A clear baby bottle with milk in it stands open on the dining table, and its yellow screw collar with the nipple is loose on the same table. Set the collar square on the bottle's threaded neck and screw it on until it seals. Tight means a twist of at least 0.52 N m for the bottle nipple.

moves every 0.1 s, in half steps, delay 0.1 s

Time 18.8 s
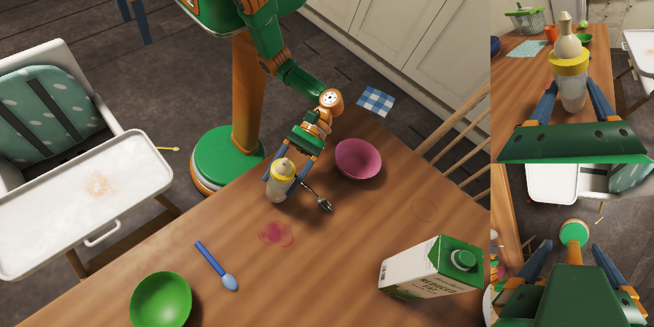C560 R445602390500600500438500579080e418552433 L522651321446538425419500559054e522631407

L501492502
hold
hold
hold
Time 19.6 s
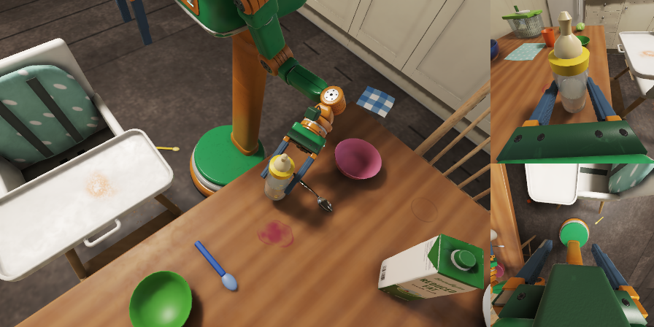C560 R445602390500600500438500579080e418552433 L520649323442538428422500563054e523630407

L422498557503552496500
L412500564503562494500
L409500568505566493500
L409500573505568493500
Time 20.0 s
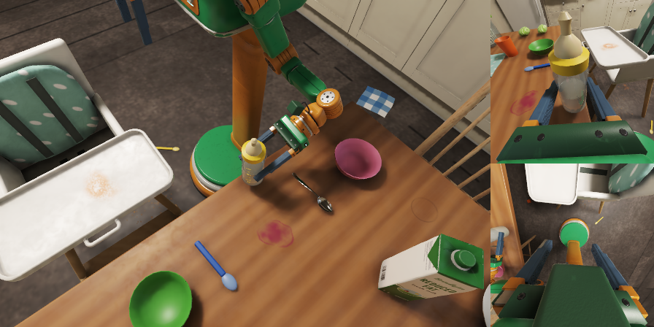C560 R445602390500600500438500579080e418552433 L503649334421542455451501587054e526629407

R501502502 L411498572503566492500e523492474
R507510492498500496500 L416498572502566490500e532488470
R515520481494498492500 L418500572502566490500e531488461
R529536460488496486500 L418500572499566489500e525488448
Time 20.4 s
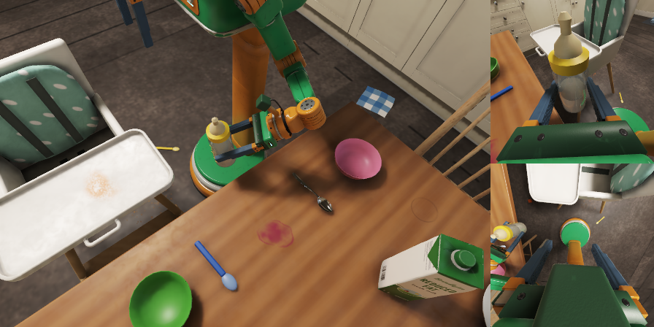C560 R446603389502600499438502579080e418552432 L484650349413550498497500600054e531628402

R538550444485496481500 L422500571496564488500e517490437
R543556436484496479500 L426500566496562488500e497496429
R543556439483496480500 L434498560496558488500e479502425
R532540454484498483500 L454498545495542491500e484496439
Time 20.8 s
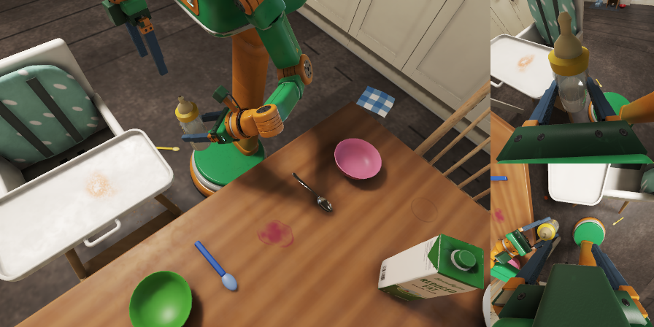C560 R455614376516598490437517576080e419560427 L467650363427558535543500590054e534626389

R522524473489498488500 L472498528495526496500e498490458
R512510489 L488496515497512499500e501492477
Le503496492
hold
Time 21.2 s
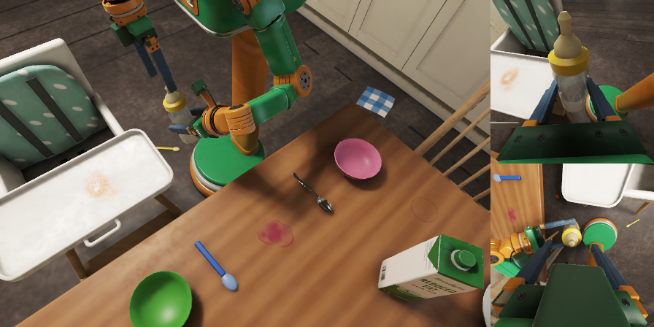C560 R458619371523596485438526574080e419565424 L462650368436562546558500582054e532625380

L501500502
hold
hold
R500500504
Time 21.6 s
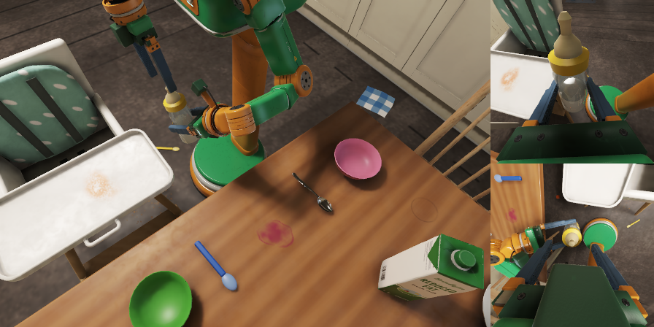C560 R458619370523596484438527574080e419565424 L462650368436562545558500582054e532625380

R501500506 L499500503
hold
hold
hold
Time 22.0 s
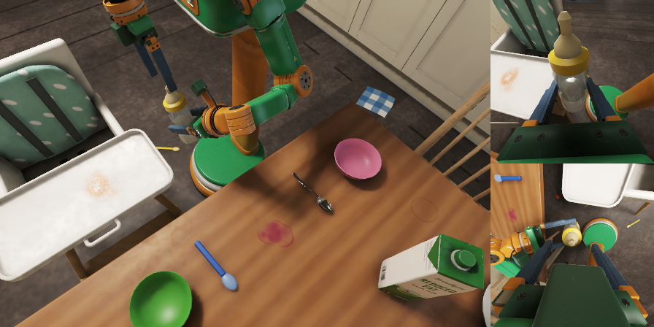C560 R458619371523596484438527574080e419565424 L462651368436562545558500582054e532625380

R504510503
R508524503
R513540500
R517550498
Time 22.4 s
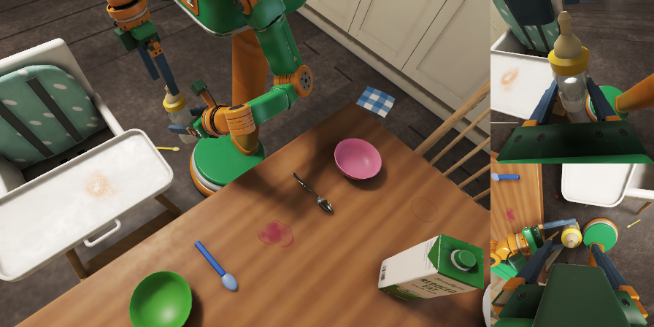C560 R459622371522596484438526574080e419566424 L462651368436562545558500582054e532625380

R514552497
R512544498
R508532498
R506520499
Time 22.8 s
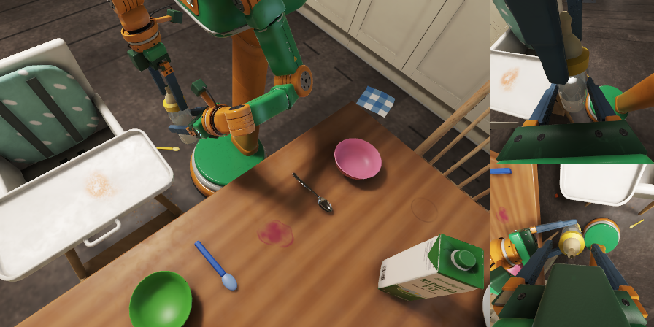C560 R462633369523596485438526574080e421572422 L462651368436562545558500582054e532625380

hold
hold
hold
R499500503498500501460
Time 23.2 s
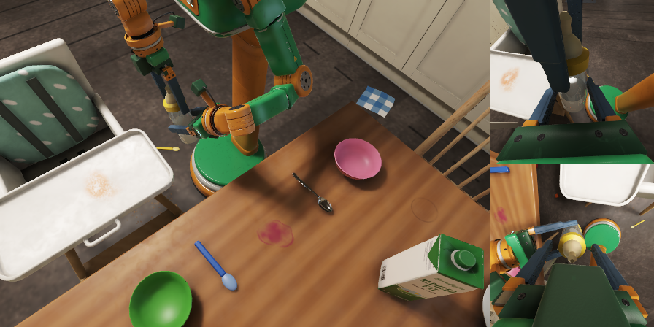C560 R463635369523596484438526574080e421573421 L462651368436562545558500582054e532625380

R498500501498500501460
R498500501500500500460
R499500503500500500490
R499500503500500500490
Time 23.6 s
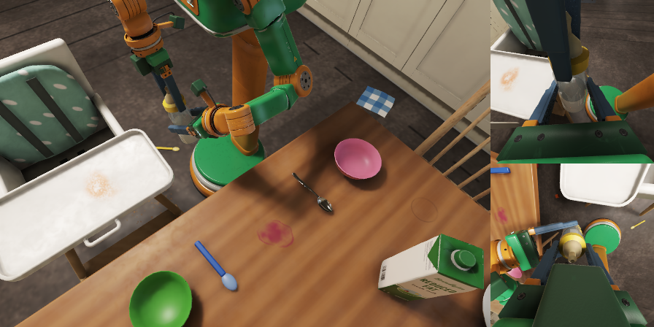C560 R463635369523596484438527574052e421573421 L462651368436562546558499582054e532625380

R499500503500500500490
hold
hold
hold
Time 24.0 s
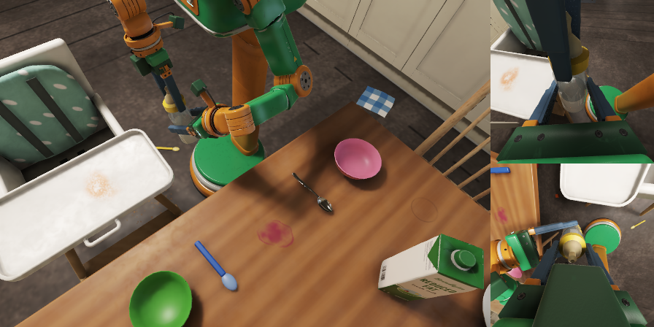C560 R463635369523596484438527574052e421573421 L462651368436562545557499582054e532625380

R499500503505526497500
R499500503511554492500
R499500503519578488500
R499498503522596486500
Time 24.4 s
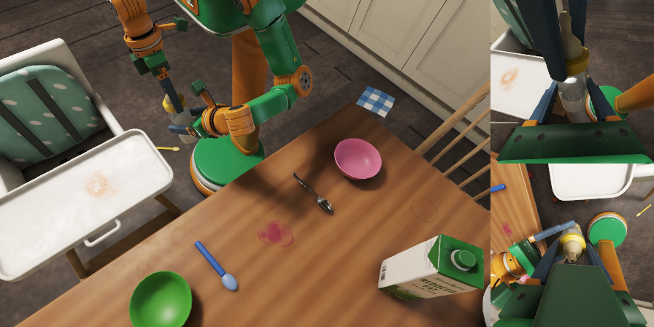C560 R463635369523596484461524589052e421573421 L462651368436562545558499582054e532625380

R499498503523604483500
R497500504523606483500
R498500505524604485500e508484498
R498498505524604485500
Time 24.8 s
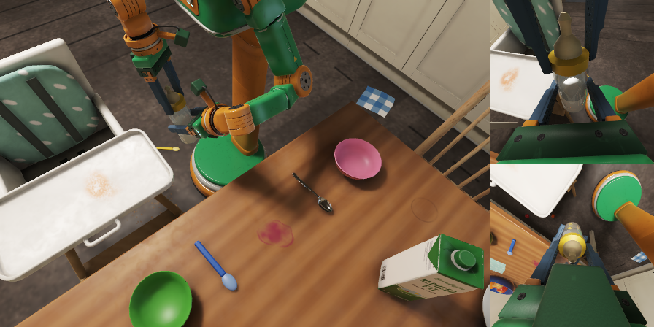C560 R463635368523596484535507593052e421571421 L462651368436562545558500582054e532625380

R500498504526606484500
R500498504525604482500
R498498505524604485500
R498498505524602485500
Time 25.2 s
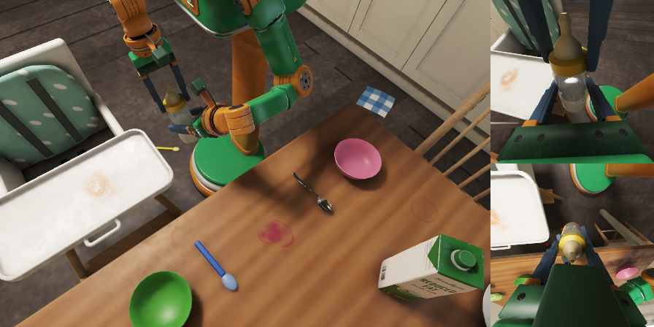C560 R463635368523596484590485542052e423568421 L462650368436562546558500582054e532625380

R500498504522590486500
R500498504519576488500e512484498 L503500501500500500500
R500498504515566490500
R498498505515562490500
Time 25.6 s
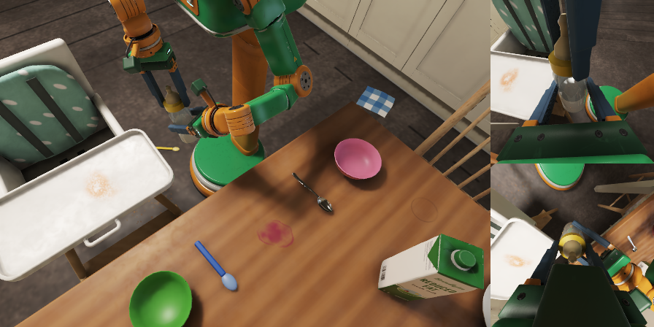C560 R463635368523596484594474479052e424565421 L462650368436562546558500581054e532625380

R498496505513558491500
R500496504514554493500
R500496504514552493500
R500496504511550492500
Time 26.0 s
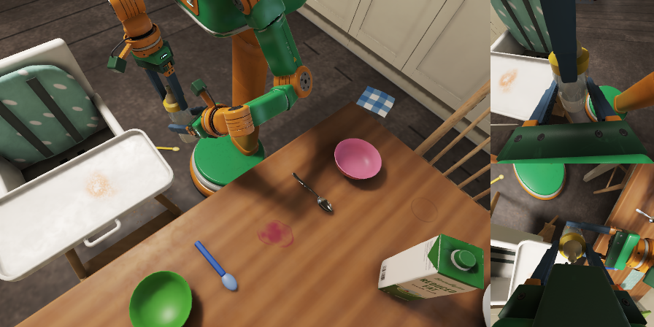C560 R463635368523596484576472441052e425563421 L462650368437561547559499580054e532625379

R500496504511548492500
R497496504511546492500
R499496503511542494500
R497498504509538495500
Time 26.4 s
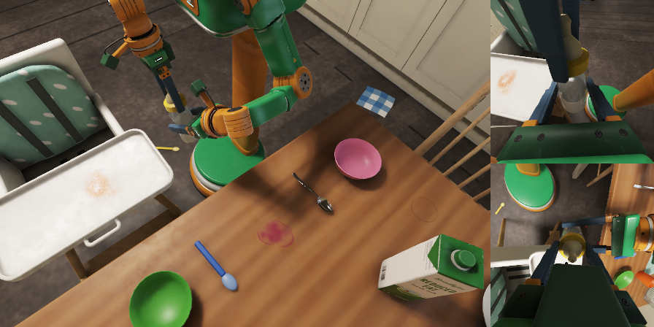C560 R463635368523596484553473420052e426561421 L462650369438561548561499579055e532625378

R497498504505526497500
R498498505
hold
R498498505503506501500
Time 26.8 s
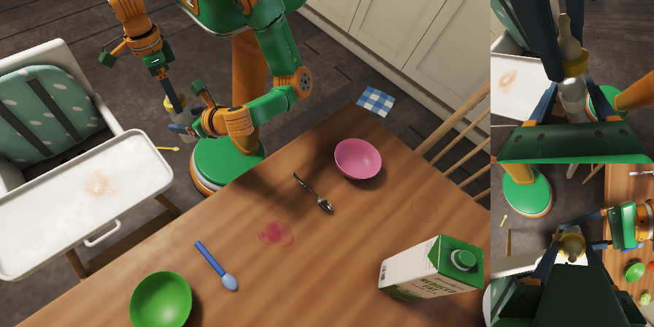C560 R463635368523596484542475413052e427561421 L462650368437561548560500580055e532625379

hold
hold
R498498505501504502528
hold
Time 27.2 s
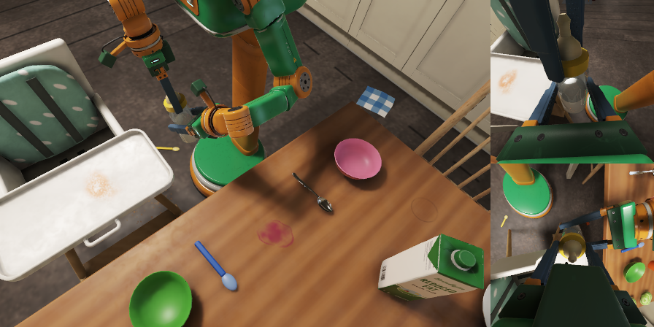C560 R463635368523596484542475413055e427561421 L462650368437561548560500580055e532625379

hold
hold
R501500502
hold
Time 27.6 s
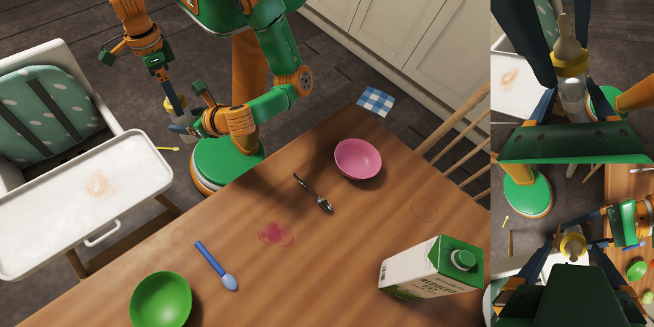C560 R462635369522596484540476412080e427560422 L462651368436562546558500582055e532625380

R500498504
R498490505
R497478506
R491462509
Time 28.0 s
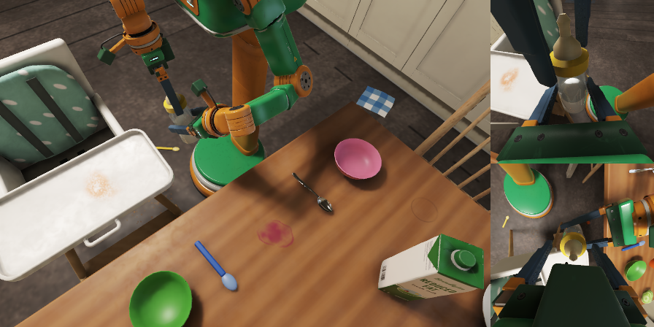C560 R462633369522596484540476412080e427560422 L462651368436562546558500581055e532625380

R488448511 L503498501500498500500
R486444512 L511498494501492502500
R487446514 L521498484502480504500
R490458512 L536500470504464507500
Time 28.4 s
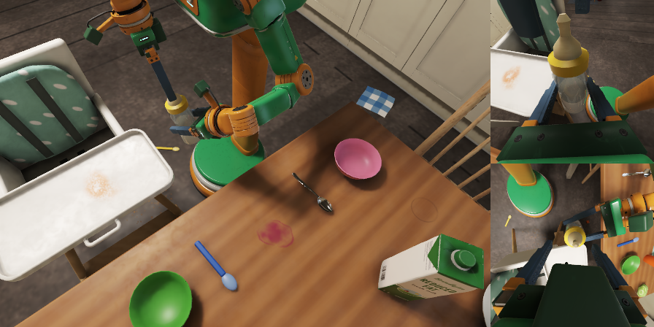C560 R459622371522596484540476412080e425554425 L464650367433560543554500584055e533625381

R496474509 L552498457504452512500
R498488505 L563500449504444512500
R499496503 L568500444504440512500
L569500443501438511500
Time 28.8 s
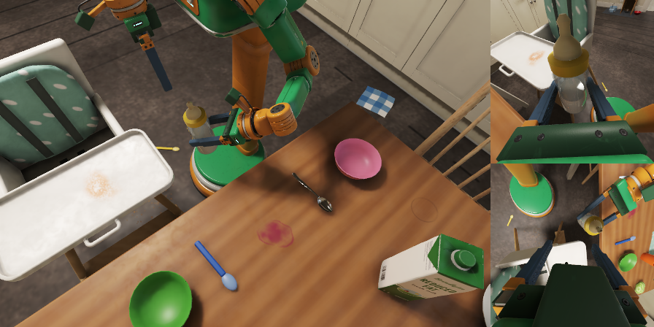C560 R459617372522596484541476412080e424552428 L475650357417553517520500598055e538624394

L571500442500438509500
L574500443498438510500
L576500442498438510500
L577500441497436508500
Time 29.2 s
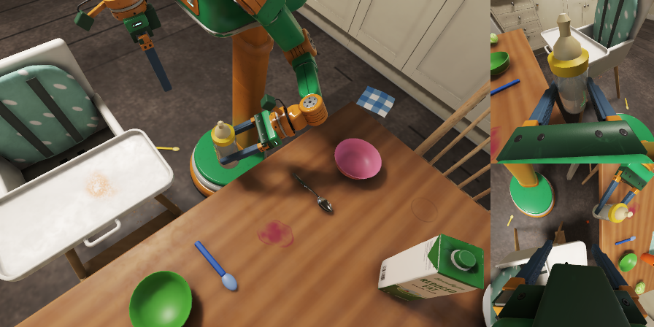C560 R458617372522596484541476412080e424552428 L491650344414545478475500597055e537623407

L579500440497436506500
L582500441496436505500e466512525
L585502442496436505500
L586504444496436505500
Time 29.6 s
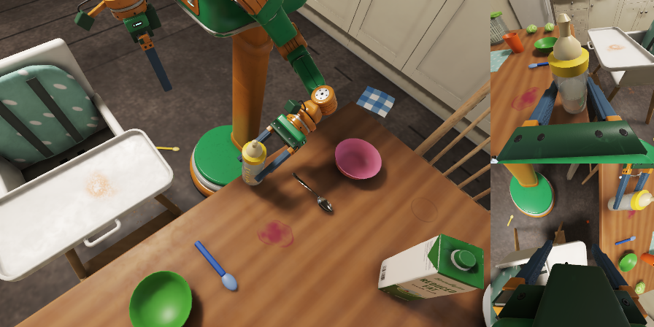C560 R459617372522596484541476412080e424552427 L508650331431540440435500576055e532624414

L581508448496440502500
L555522467498458501500
L525534487498480501500
L508530498
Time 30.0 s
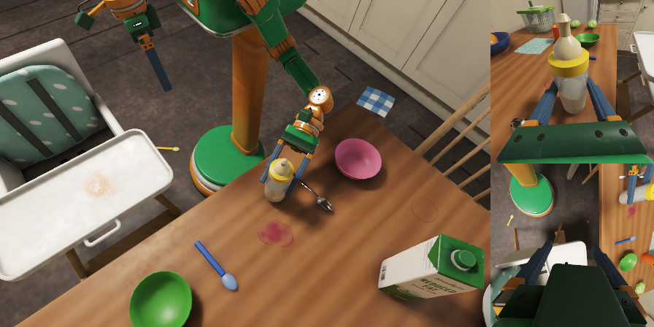C560 R459617372522596484541476412080e424552428 L522654321455537419413500548055e526627416

L504514503500498500500
hold
hold
hold
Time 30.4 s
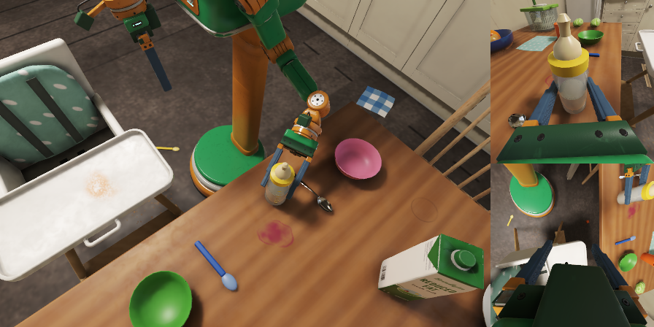C560 R458617372522596484541476412080e424552427 L522657321456537418412500547055e524628415

L499502503502500499525
hold
hold
hold
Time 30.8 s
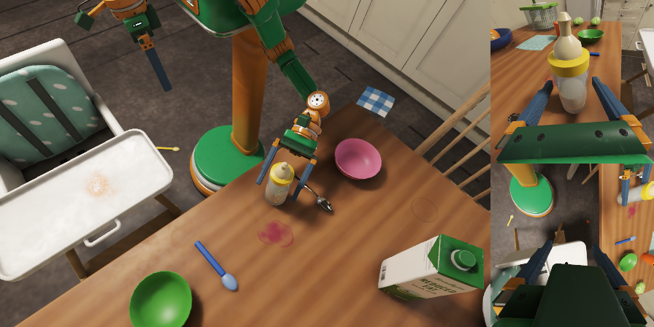C560 R459617372522596484541476412080e424552427 L522657321456538418412500547080e524628415

hold
hold
hold
L500498500e477512487
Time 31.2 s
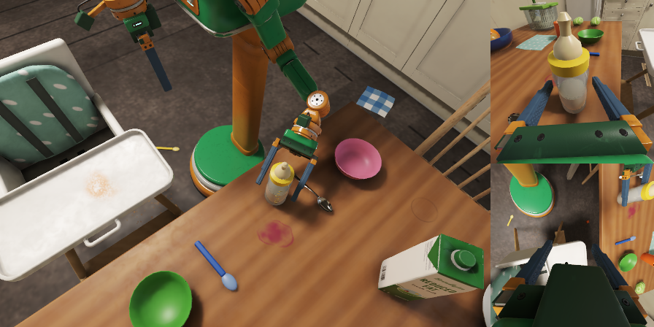C560 R459617372522596484541476412080e424552427 L522657321456538418412500547080e524628415

Le459524474
Le452524469
Le455522465
Le456518460
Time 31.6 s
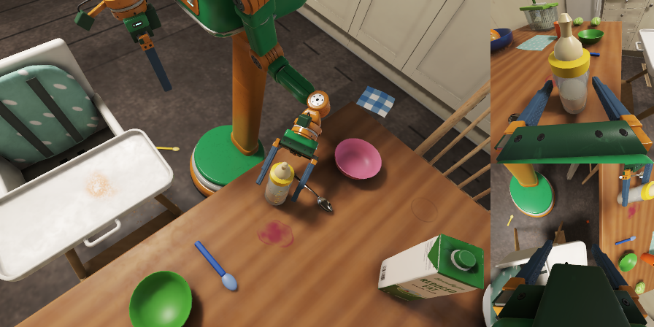C560 R459617372522596484541476412080e424552427 L523657321456537418412500547080e517631411

L502498508e468512469
L507494517e487502493
L516486530e503496514
L525476548e509494525
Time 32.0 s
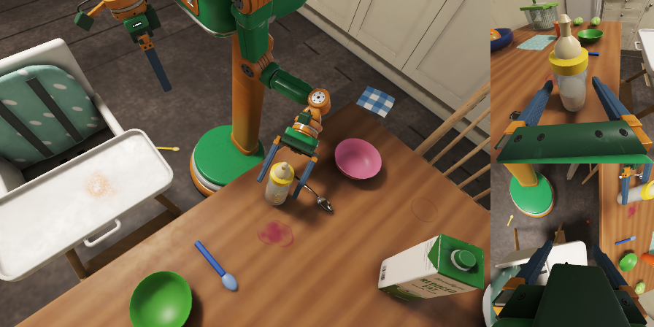C560 R458617371522596484541476412080e424552427 L523656323457538418412500547080e511634406

L529468559e510492527
L530462561e515490528
L530456557e516492521
L527452551e515494512
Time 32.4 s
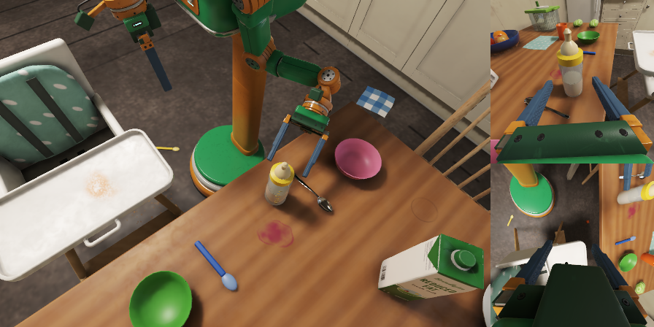C560 R459617372522596484541476412080e424552427 L530649335457538418412500547080e513632412

L521456541e513496507
L512468527e510498502
L506484515e506500499
hold
